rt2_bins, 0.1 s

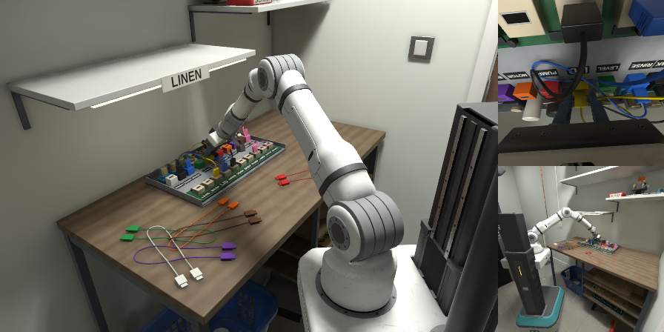R 428 -689 58, 50 -38 -77, 60 80 0, 31. Base. Camera 268 553 651, 1 -88 -47, -100 1 -4

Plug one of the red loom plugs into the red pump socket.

0 126 130 131 128 128 128 173 128 128 128
